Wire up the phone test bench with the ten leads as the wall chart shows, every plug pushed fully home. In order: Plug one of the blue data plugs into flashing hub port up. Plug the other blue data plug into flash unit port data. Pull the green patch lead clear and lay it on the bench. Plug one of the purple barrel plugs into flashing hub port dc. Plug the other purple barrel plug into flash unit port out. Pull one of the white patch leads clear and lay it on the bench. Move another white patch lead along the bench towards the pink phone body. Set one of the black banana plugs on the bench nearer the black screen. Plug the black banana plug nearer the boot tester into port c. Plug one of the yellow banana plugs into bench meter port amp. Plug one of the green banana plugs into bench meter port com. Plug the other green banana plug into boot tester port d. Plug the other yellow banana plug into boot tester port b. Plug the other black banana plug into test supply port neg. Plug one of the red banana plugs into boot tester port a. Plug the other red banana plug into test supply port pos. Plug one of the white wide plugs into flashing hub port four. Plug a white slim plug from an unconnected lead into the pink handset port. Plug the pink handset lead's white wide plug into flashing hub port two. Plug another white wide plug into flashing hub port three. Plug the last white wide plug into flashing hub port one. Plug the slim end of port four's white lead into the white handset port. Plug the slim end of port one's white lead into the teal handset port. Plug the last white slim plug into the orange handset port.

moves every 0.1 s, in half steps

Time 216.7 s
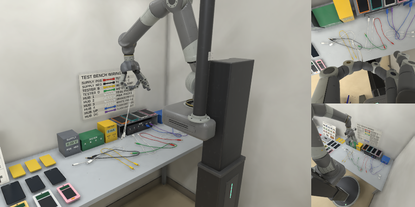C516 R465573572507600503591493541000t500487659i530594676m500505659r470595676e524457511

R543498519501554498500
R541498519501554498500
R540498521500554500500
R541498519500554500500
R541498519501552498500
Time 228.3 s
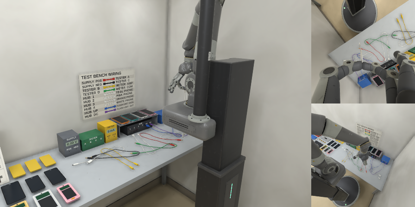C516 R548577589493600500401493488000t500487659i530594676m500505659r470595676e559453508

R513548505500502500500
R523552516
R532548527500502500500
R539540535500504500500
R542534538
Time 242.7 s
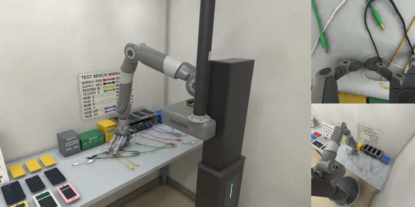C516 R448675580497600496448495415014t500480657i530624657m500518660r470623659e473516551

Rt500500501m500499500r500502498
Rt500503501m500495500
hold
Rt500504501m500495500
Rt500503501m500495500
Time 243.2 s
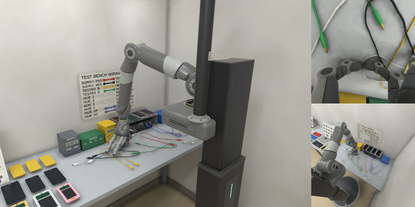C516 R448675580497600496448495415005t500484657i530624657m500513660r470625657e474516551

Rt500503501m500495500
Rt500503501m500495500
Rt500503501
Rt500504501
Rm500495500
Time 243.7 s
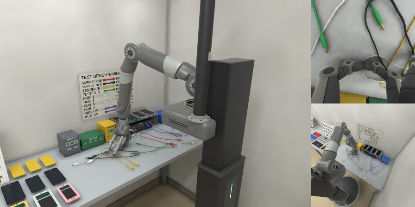C516 R448675580497600496448495415000t500488658i530624657m500508661r470625657e474516551

Rt500504501
Rt500504500
Rt500501499m500497498
Rt500504497i500497503m500492495r500496503
Rt500506496i500493506m500488493r500493506
Rt500508496i500493506m500487492r500492506
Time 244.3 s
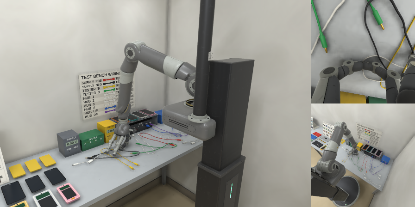C516 R447675580497600496448495415000t500488658i530621660m500507661r470621660e474516551

Ri500492506r500492506
Ri500492506r500492506
Ri500492506r500492505
Ri500492505r500492505
Ri500492505r500492505
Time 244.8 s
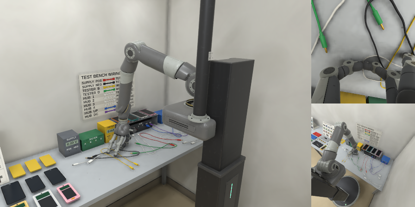C516 R447675580497600495448494415000t500488658i530611668m500507661r470610668e474516552

R504502501t500509495i500492505m500484490r500492505
R513492507t500513492i500492505m500478485r500492505
R522480518501502498500t500514491i500492505m500477483r500492505
R532472527502504499500r500492504
R538472530500504500500i500497502r500494503
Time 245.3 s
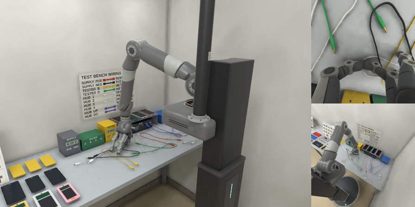C516 R452671583497600495447494415000t500489658i530602674m500507661r470600674e476512553

R539472533500504500500m500476483r500495502
R541474533500504500500i500499500
R541474533500504500500i500500499r500498501e531476525
R541474533500506500500i500500499e533478525
R541474533498506499500i500497501
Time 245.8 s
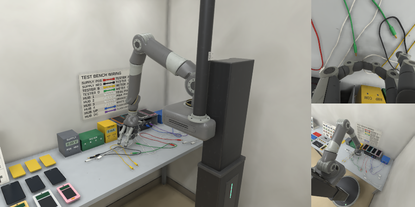C516 R462665591496600495444494417000t500489658i530600674m500506661r470595676e485505560

R541476531498504499500i500495502r500499500
R540474531500504500500
R541474531500504500500
R541474533500504500500
R541476533498506499500
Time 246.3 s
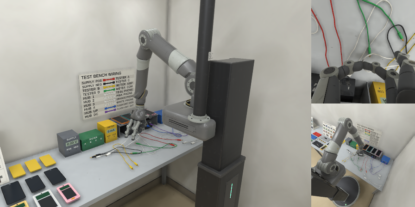C516 R474657601496600495440493420000t500489658i530595676m500506661r470594676e493499564

R541474531498506499500
R541474531500504500500e531482514
R541474531500504500500e531482514
R539476533500504500500e526484511
R534480527e521488507
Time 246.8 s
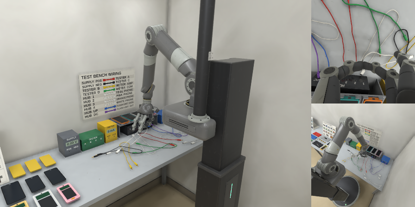C516 R486649610495600495437493423000t500489658i530595676m500506661r470594676e501494568

R526484521501502498500e515492504
R513490512e508496502
R503496503e502498501
Re498500499
hold
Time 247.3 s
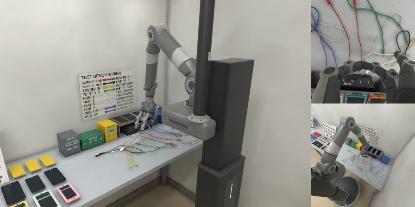C516 R489647613496600495436493424000t500489658i530595676m500506661r470594676e503493568

R501496498
R499482498
R497466497
R497452495
R498444493
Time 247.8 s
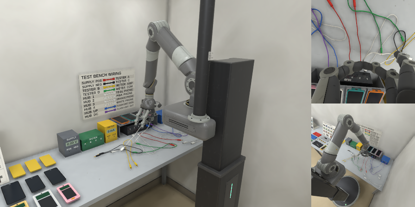C516 R489642612496600495436493424000t500489658i530595676m500506661r470594676e504488564

R496442493
R496442493
R494442492
R494442492501500498500
R494444490
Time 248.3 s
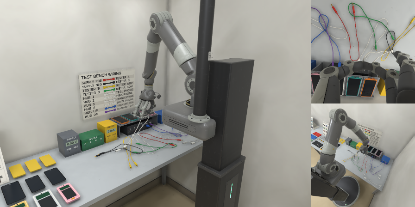C516 R487625610496600495436494424000t500489658i530595676m500506661r470594676e507478553

R493444488
R492444490e521470466
R489444487e523472467
R489444485501500498500e519474466
R488446482
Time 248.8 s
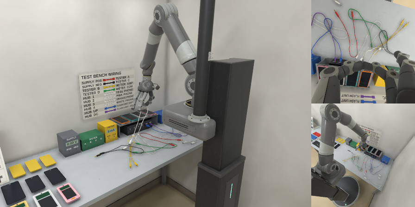C516 R485608606496600496436495423000t500489658i530595676m500506661r470594676e512469543

R488448482
R489448480
R487446480
R487446480
R485448479501500498500
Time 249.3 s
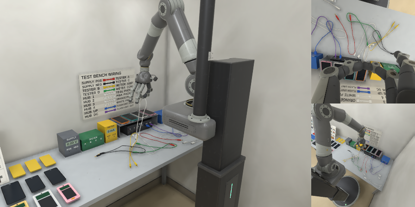C516 R481593601497600496436495423000t500489658i530595676m500506661r470594676e519463534

R485448479
R487448478
R487448478500500500500
R485448478
R483450477
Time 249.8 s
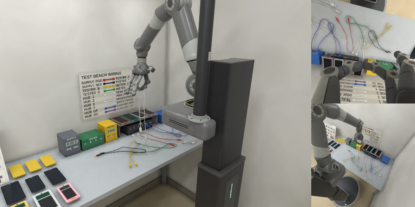C516 R477578595497600497436496423000t500489658i530595676m500506661r470594676e526459526

R487458480
R489468485501500498500
R494482492
hold
hold
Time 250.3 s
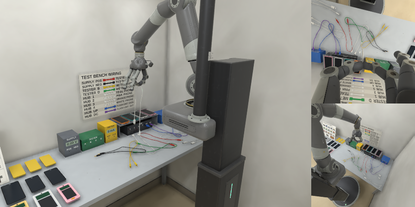C516 R475571591498600498436497423000t500489658i530595676m500506661r470594676e530457523

hold
hold
hold
hold
hold
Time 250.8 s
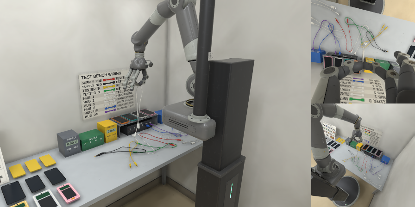C516 R475571591498600497436497423000t500489658i530595676m500506661r470594676e529457523

hold
hold
hold
hold
hold
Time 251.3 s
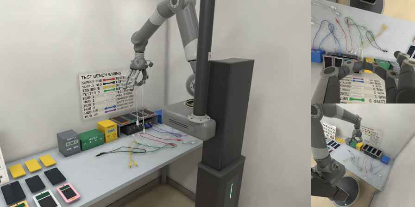C516 R475571591498600497436497423000t500489658i530595676m500506661r470594676e529457523

hold
hold
hold
hold
hold
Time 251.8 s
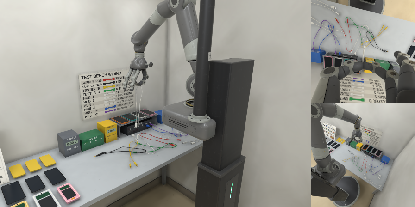C516 R475571591498600497436497423000t500489658i530595676m500506661r470594676e529457523

hold
hold
hold
hold
hold
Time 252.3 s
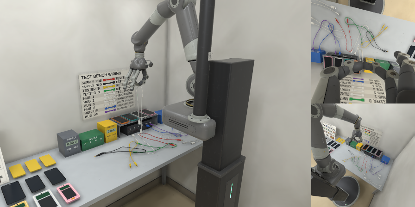C516 R475571591498600497436497423000t500489658i530595676m500506661r470594676e529457523

hold
hold
hold
hold
hold
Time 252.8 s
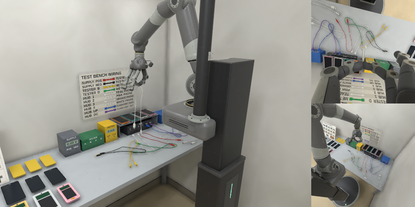C516 R475571591498600497436497423000t500489658i530595676m500506661r470594676e529457523

hold
hold
hold
hold
hold
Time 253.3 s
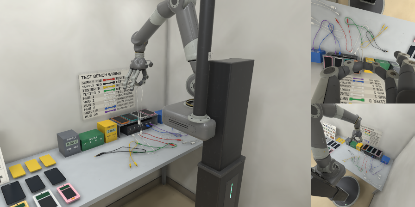C516 R475571591498600497436497423000t500489658i530595676m500506661r470594676e529457523

hold
hold
hold
hold
hold
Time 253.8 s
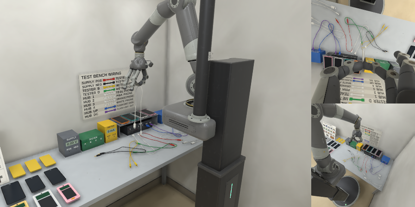C516 R475571591498600497436497423000t500489658i530595676m500506661r470594676e529457523

hold
hold
hold
hold
hold
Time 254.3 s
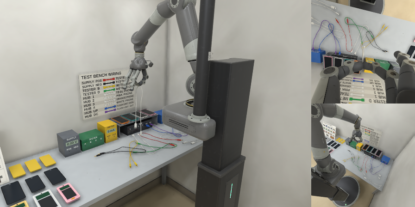C516 R475571591498600497436497423000t500489658i530595676m500506661r470594676e529457523

hold
hold
hold
hold
hold
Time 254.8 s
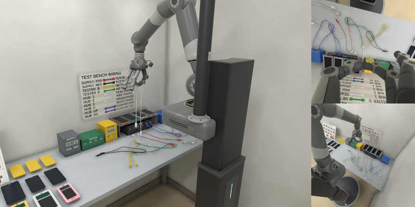C516 R475571591498600497436497423000t500489658i530595676m500506661r470594676e529457523

hold
hold
hold
hold
hold
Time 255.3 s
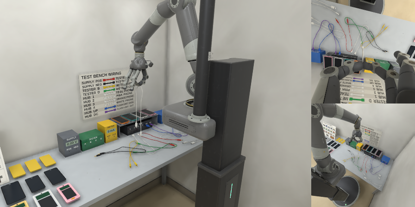C516 R475571591498600497436497423000t500489658i530595676m500506661r470594676e529457523

hold
hold
hold
hold
hold
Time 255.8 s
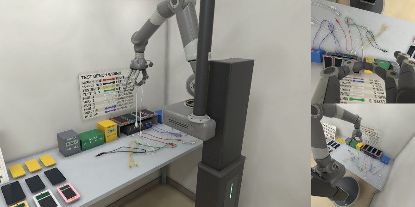C516 R475571591498600497436497423000t500489658i530595676m500506661r470594676e529457523

hold
R501500498
R496500484
R488500466
R480500441
R476500424
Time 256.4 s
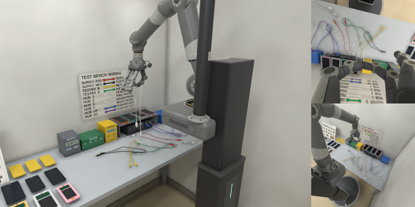C516 R472571584498600497436497423000t500489658i530595676m500506661r470594676e532456520

R473500414499498502500
R471500412498496501500
R471500412498496499500
R472500410
R472500410500496500500
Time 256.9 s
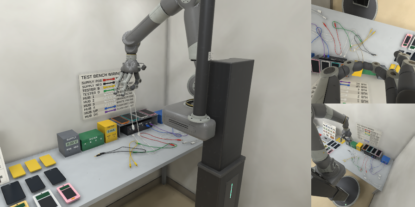C516 R465571562498600497437496422000t500489658i530595676m500506661r470594676e539454514

R474500411
R471500412498496501500
R471502412498496501500
R472502410498496499500
R472500410498496499500
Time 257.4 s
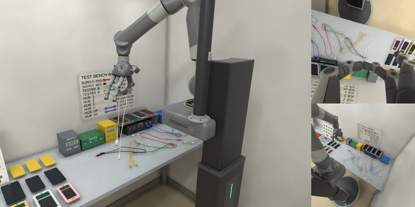C516 R456572534498600497440496420000t500489658i530595676m500506661r470594676e540454511

R469500411498496501500
R469502411
R469504413498496501500
R464504414
R459506417500496500500
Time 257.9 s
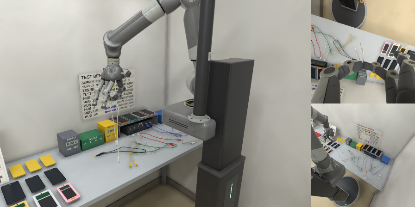C516 R447572509497600496443495418000t500489658i530595676m500506661r470594676e535455508

R457510419500496500500
R453512420498496501500
R450512421
R450512423498496501500
R452514423e451520465
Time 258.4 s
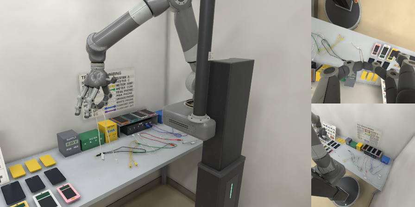C516 R435575489498600496445495416000t500489658i530595676m500506661r470594676e521459502

R453524428499496502500e451524448
R457538433e453528440
R470556457499498502500e461528444
R485572486498496501500e465528452
R492580516498496501500e467528458
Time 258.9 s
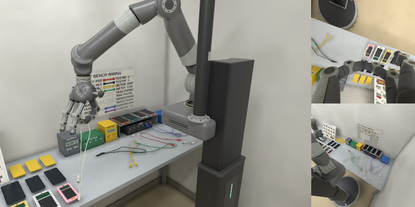C516 R424589472498600495449495414000t500489658i530595676m500506661r470594676e508467487

R494580540499496502500e468528473
R500574556
R508566566499498502500
R520558573499496502500
R528550573499496502500
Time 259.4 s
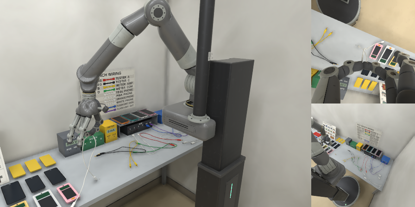C516 R425609488497600495452494413000t500489658i530595676m500506661r470594676e499473486

R535546573e488504515
R539544572500498500500
R539546572500496500500
R535550571499496502500
R532554568499496502500
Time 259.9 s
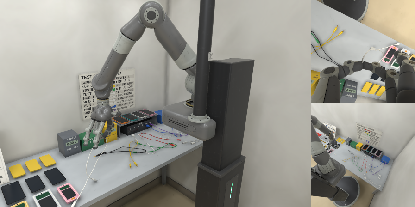C516 R435622508497600494454493411000t500489658i530595676m500506661r470594676e494474494

R530558566500496500500
R529562563
R528566561500498500500
R525570556500496500500
R522574551e459542570
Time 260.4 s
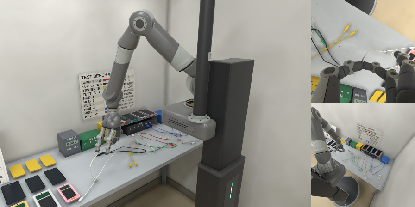C516 R443641525498600494458493410000t500489658i530595676m500506661r470594676e483483508

R518578544499496502500
R517580539
R516580535499498502500
R511576530499498502500
R509560523500498500500
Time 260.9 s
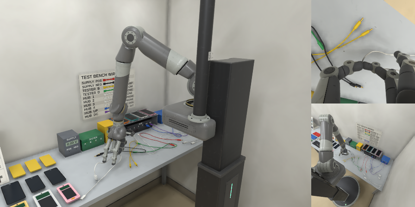C516 R447663536497600493460493409000t500489658i530595676m500506661r470594676e473499528

R506540516m500477483r500501500
R504518507t500505497i500507497m500488493r500508496
Rt500487507i500517491m500514506r500520489
Rt500471511i500522487m500534510r500522487
Rt500470510m500537510r500520486
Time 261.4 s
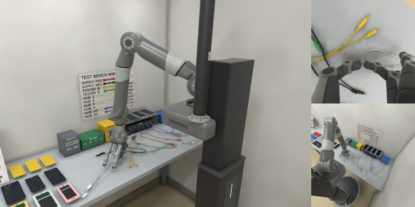C516 R448668538497600493460493408017t500478664i530611668m500519667r470612667e471504532

R500500500t500477506i500514489m500524505r500513490
Rm500509501
Rt500495501
hold
Rt500500498
